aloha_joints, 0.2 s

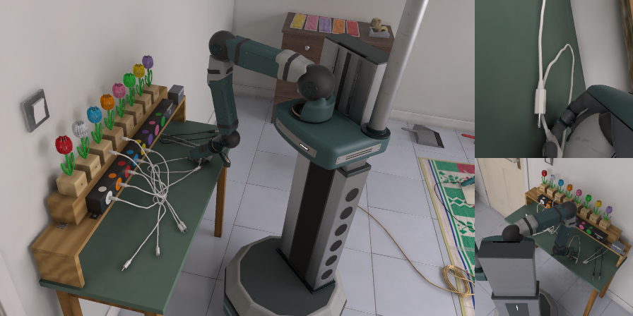R joints 61 78 116 -62 -45, 263 -386 0, -22 -47 -85, 90 -44 1, 2, tips 18 34 106, 19 56 107, 7 44 65. Torso joints 730. Base. Camera 877 855 1040, -44 -68 -59, -86 50 7
[1.057, 1.365, 2.032, -1.088, -0.780, 0.02, 0.018, 0.034, 0.106, 0.019, 0.056, 0.107, 0.007, 0.044, 0.065, 0.730, 0.000, 0.000, 0.000]

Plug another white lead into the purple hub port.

[1.044, 1.424, 2.027, -1.235, -0.961, 0.00, 0.018, 0.034, 0.105, 0.019, 0.052, 0.106, 0.007, 0.044, 0.065, 0.730, 0.000, 0.000, 0.000]
